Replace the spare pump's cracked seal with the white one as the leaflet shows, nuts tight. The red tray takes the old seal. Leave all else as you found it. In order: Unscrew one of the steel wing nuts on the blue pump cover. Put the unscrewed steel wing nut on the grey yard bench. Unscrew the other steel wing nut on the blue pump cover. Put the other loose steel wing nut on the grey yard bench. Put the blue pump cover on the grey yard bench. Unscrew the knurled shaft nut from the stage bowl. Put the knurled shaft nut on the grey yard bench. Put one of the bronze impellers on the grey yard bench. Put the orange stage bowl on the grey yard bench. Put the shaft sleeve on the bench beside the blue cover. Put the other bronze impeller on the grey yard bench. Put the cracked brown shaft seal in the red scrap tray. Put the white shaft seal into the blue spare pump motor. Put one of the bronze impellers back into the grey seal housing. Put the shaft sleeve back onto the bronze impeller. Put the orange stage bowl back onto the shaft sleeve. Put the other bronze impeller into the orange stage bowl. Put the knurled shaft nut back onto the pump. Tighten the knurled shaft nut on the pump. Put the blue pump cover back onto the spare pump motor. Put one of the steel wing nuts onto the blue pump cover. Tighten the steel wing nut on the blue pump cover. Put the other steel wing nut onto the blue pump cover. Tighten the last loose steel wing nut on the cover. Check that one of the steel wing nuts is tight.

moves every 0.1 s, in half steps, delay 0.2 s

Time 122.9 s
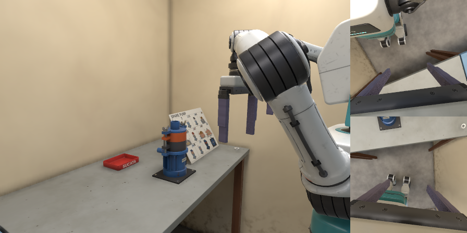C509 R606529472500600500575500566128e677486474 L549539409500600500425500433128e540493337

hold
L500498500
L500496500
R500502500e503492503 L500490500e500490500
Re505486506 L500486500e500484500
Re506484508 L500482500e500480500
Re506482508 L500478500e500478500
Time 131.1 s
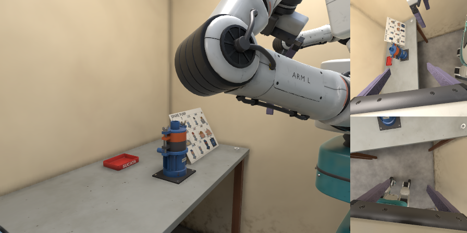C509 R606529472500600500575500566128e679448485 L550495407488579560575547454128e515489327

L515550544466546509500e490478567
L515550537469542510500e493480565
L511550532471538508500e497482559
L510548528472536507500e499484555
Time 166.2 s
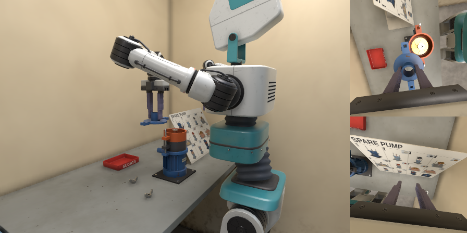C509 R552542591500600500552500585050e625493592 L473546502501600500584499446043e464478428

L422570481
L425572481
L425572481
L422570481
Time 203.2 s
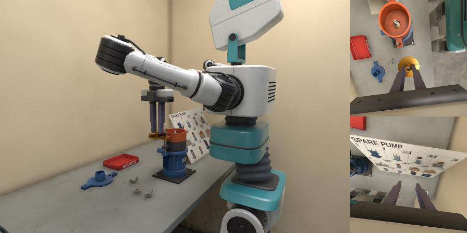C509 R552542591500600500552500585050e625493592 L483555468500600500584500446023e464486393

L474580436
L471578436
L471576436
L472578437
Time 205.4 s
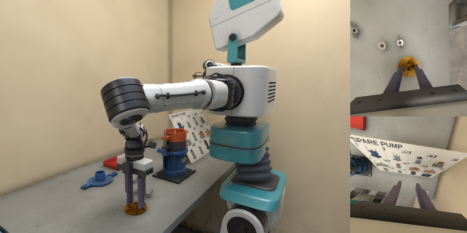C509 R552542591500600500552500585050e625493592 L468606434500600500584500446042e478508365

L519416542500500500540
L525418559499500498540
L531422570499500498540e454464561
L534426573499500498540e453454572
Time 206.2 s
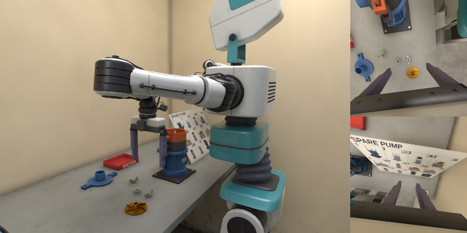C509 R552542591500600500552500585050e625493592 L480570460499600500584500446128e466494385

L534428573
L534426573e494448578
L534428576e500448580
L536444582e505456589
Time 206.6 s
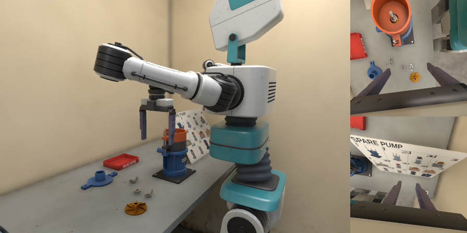C509 R552542591500600500552500585050e625493592 L486555474499600499584500446128e462483403

L539462589e510466600
L542482595e512478604
L543500597e518488604
L541514588e519498593
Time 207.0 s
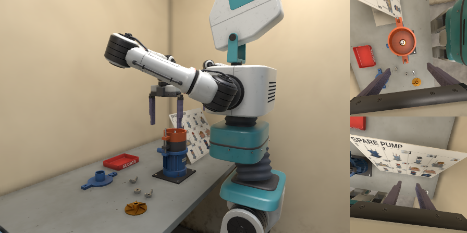C509 R552542591500600500552500585050e625493592 L495546493500600499584500446128e464475425

L534528576e518508579
L520552546e506520549
L506572521
L499564506
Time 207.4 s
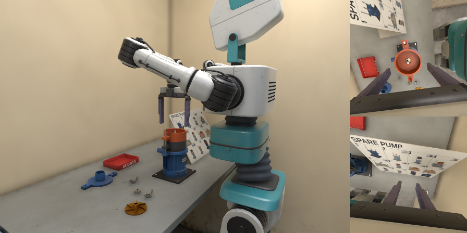C509 R552542591500600500552500585050e625493592 L502555510500600499584500446128e468477443

L500542500
L500524500
L499514498502500499460
L499506498502500499460
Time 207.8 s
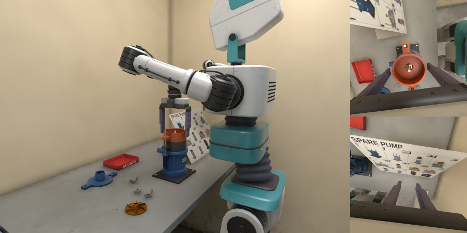C509 R552542591500600500552500585050e625493592 L502563510500600500584500446128e467482445

L500502500500500500460
hold
hold
L498500501501500502460
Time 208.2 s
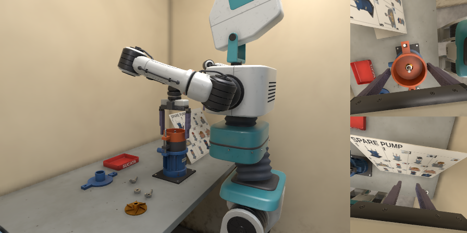C509 R552542591500600500552500585050e625493592 L502564510500600500584500446110e467482445

L498500501500500500490
L498500501500500500490
L498500501501500502490
hold
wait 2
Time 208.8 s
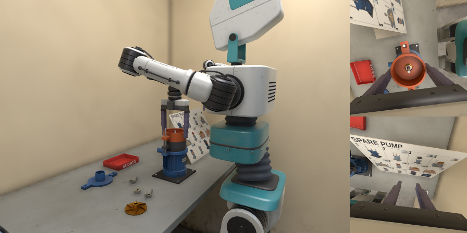C509 R552542591500600500552500585050e625493592 L502564510500600500584500446109e467482445

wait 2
L498476501
L498448501
L498428501
L498420501
L496418498
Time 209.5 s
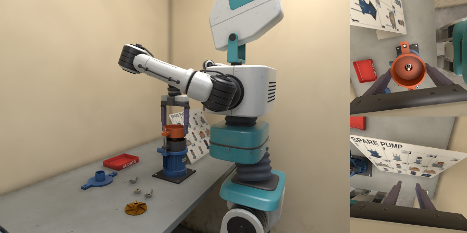C509 R552542591500600500552500585050e625493592 L502553510500600500584500446109e468478444

L490422490500500500500
L473442470e499476457
L453466448e485490435
L437488430e477506415
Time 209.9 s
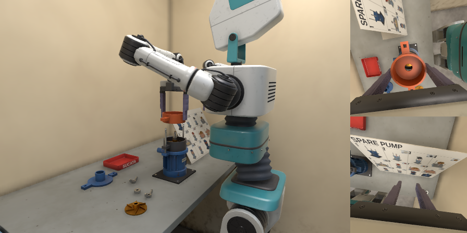C509 R552542591500600500552500585050e625493592 L499540507500600500584500446109e469472438

L430504420
L427516417
L426524419
L429532419
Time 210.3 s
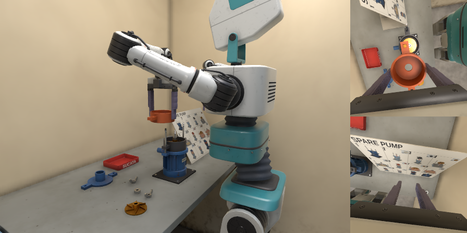C509 R552542591500600500552500585050e625493592 L485540490500600501584500446109e464476418

L431538422e499536410
L434546425e505536418
L435552429e509538426
L439562431
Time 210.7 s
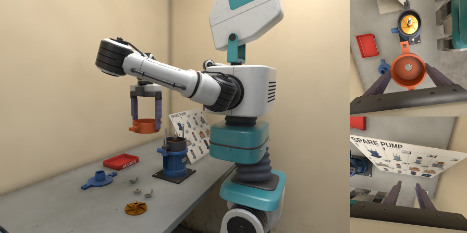C509 R552542591500600500552500585050e625493592 L467550471500600500584500446109e463485398

L441566434
L443570436
L442570439
L445572439
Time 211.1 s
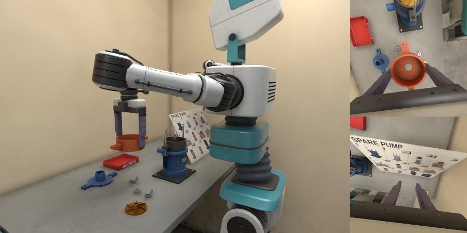C509 R552542591500600500552500585050e625493592 L456564458500600500584500446109e466495384

L445572439
L445572439
L444570437e515518475
L444570437
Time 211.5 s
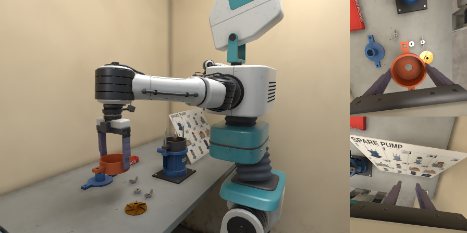C509 R552542591500600500552500585050e625493592 L442583443501600500584499446109e470502375

L446570441
L455576449
L465576464
L482560481
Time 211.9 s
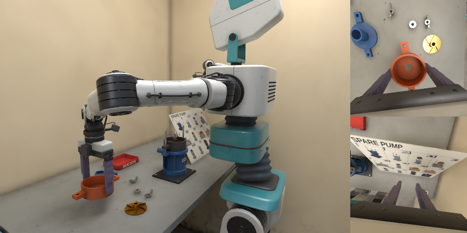C509 R552542591500600500552500585050e625493592 L431599431501600500584500446109e472506372

L493538495
L500520503
L501512502500500500518
L500506500
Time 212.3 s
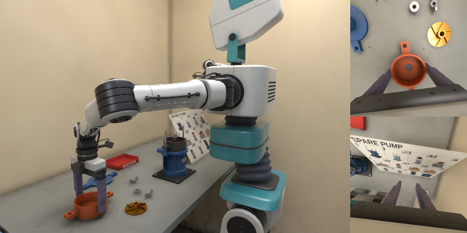C509 R552542591500600500552500585050e625493592 L430608429500600500584500446109e471509374

hold
hold
hold
hold
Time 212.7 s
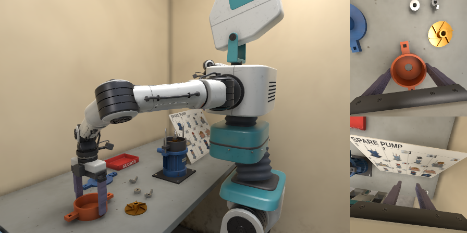C509 R552542591500600500552500585050e625493592 L430608429500600500584500446128e471510375

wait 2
L501476502
L501448502500500500460
L507424505500500500460
Re500500500 L517414515500500500460e510474487
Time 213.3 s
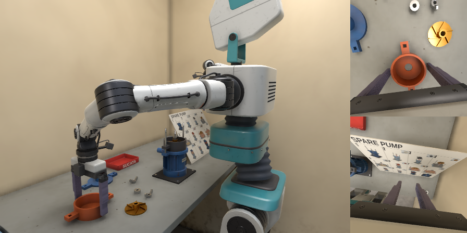C509 R552542591500600500552500585050e625493592 L430605429500600500584500446127e472508373

L533420537e502476499
L550434555499500498460e493478511
L559444566499500498460
L561448569500500500460
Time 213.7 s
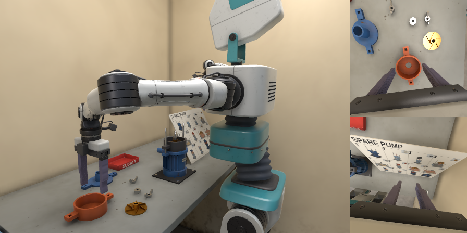C509 R552542591500600500552500585050e625493592 L437586437500600500584500446087e472503372

L563450567500500500471
L563448567
L563448570500500497500
L563448570
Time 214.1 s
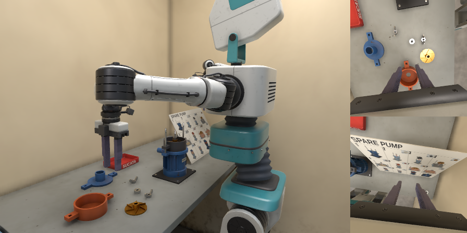C509 R552542591500600500552500585050e625493592 L450574452499600500584501446046e468499379

L563450567e478466559
L560448567e482458564
L561448569
L561448569
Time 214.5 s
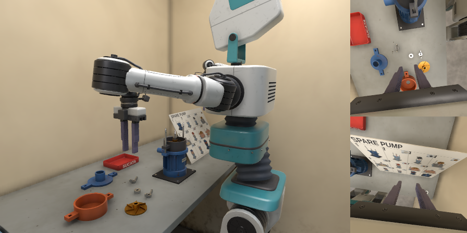C509 R552542591500600500552500585050e625492592 L464563467499600500584500446039e463492392

L561448569
L561450569
L564456572
L565464573e510462585
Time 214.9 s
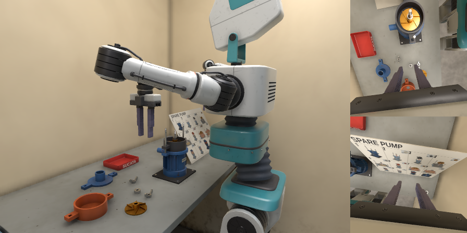C509 R552542591500600500552500585050e625493592 L476553480500600500584500446039e461484409

L568482574
L569504575
L565528573
L557548567
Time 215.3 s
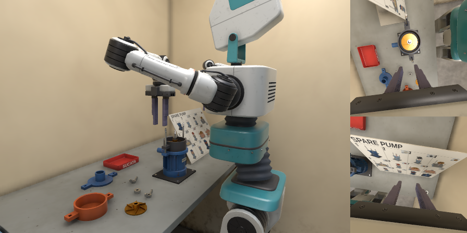C509 R552542591500600500552500585050e625493592 L490547496500600499584500446039e464478429

L544564547
L527570530
L511558514
L501540504e498512507
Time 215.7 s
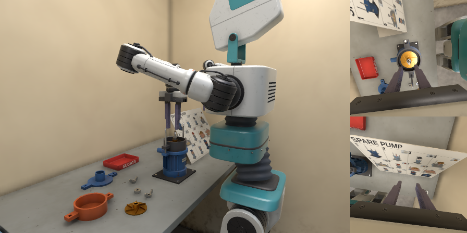C509 R552542591500600500552500585050e625493592 L502560509500600499584500446039e466483445

L500522500
L500512500500500500460
L500506500500500500500
L500504500
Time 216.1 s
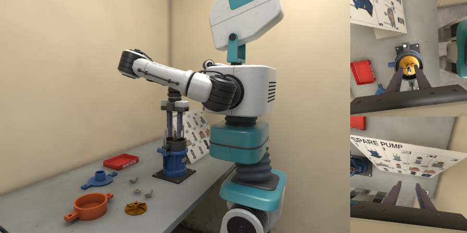C509 R552542591500600500552500585050e625493592 L502566510500600500584500446039e466485446

hold
L499500498
hold
hold
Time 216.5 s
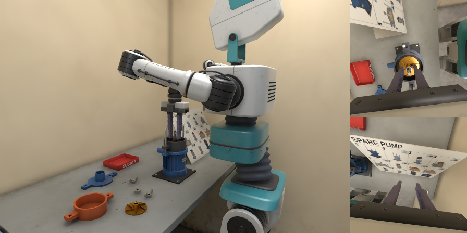C509 R552542591500600500552500585050e625493592 L503567510500600500584500446019e466485446

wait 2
L498474501
L498448501
L497432500
L496428501
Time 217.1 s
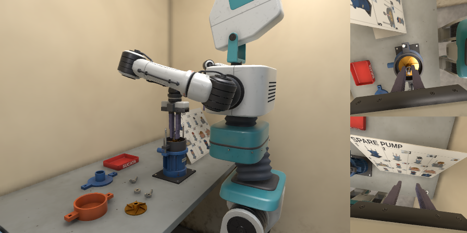C509 R552542591500600500552500585050e625493592 L503561510501600500584499446019e466483445

L493436501
L483450498
L452478495
L424506492
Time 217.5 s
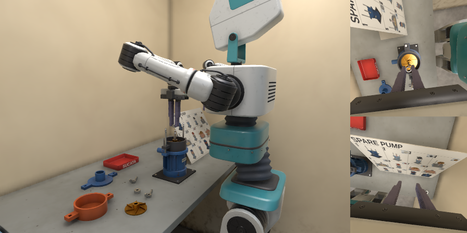C509 R552542591500600500552500585050e625493592 L501549510500600500584500446019e468477442

L414538490
L416560491
L425578494
L435588493e485542484
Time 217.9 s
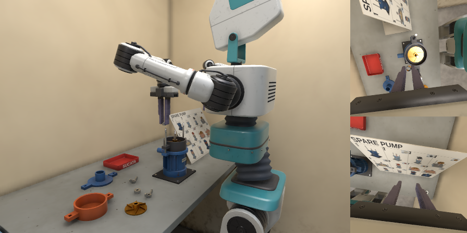C509 R552542591500600500552500585050e625493592 L483554508501600500584499446019e463483436

L439592495e487542487
L439590495e488548492
L441590494e491546495
L441592494
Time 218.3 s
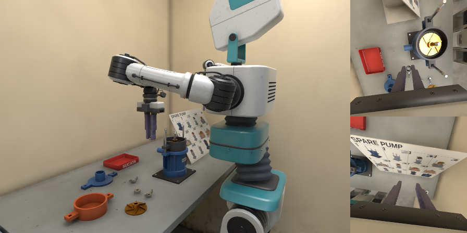C509 R552542591500600500552500585050e625493592 L469574507500600499584499446019e460494433

L439592495
L441590494
L452590495
L467586498
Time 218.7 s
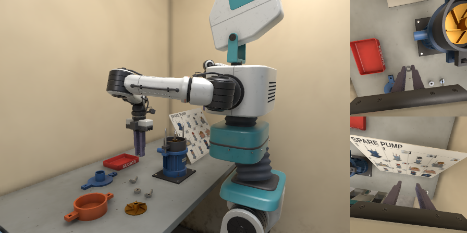C509 R552542591500600500552500585050e625493592 L456594505501600499584499446019e459505434

L483564501
L494542499
L500522500
L500512500500500500521
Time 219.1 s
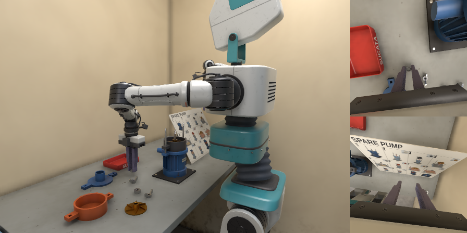C509 R552542591500600500552500585050e625493592 L451608505500600500584500446019e460513436

L498504501
L501502502
hold
L500500500
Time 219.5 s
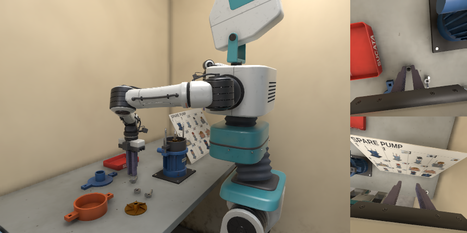C509 R552542591500600500552500585050e625493592 L451611505500600500584500446019e460514436

hold
hold
hold
hold
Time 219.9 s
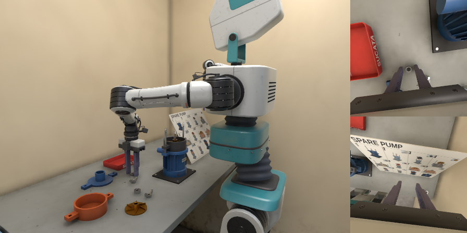C509 R552542591500600500552500585050e625493592 L451611505500600500584500446040e460514436

L500474500
L506446501500500500503
L517420502
L534408503
L545404505e500444490
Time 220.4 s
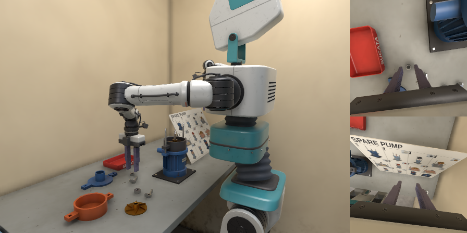C509 R552542591500600500552500585050e625493592 L453600505500600500584500446040e459509434

L555406504e503442497
L556408506
L556408506
L556408506
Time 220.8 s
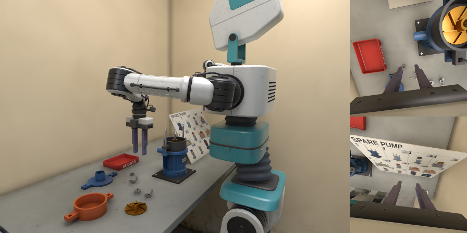C509 R552542591500600500552500585050e625493592 L464579506499600500584501446043e459496433

L558408504
L561410505
L566418505
L582442508e519458523
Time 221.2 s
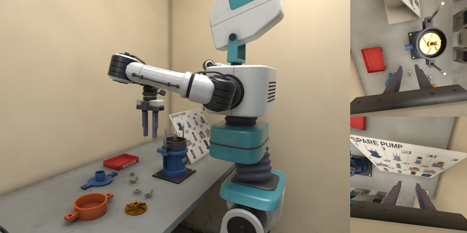C509 R552542591500600500552500585050e625493592 L477559507499600500584501446043e462486434

L593470509e521466532
L590504509
L576534508
L548562505
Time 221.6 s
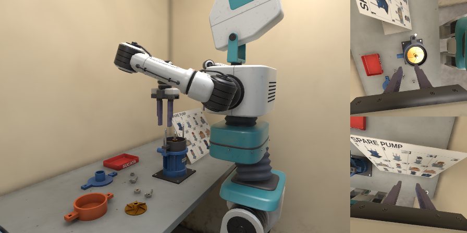C509 R552542591500600500552500585050e625493592 L498553509499600500584500446043e466479440

L523576502502500499500
L507564502
L503542500
L500522500
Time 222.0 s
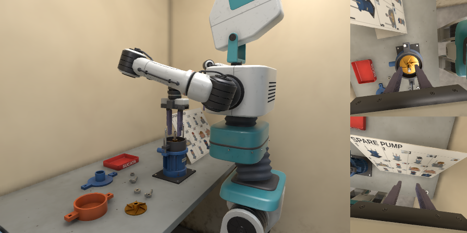C509 R552542591500600500552500585050e625493592 L502566510500600500584500446043e466485446

L500512500500500500460
L500506500500500500460
L500504500500500500460
hold
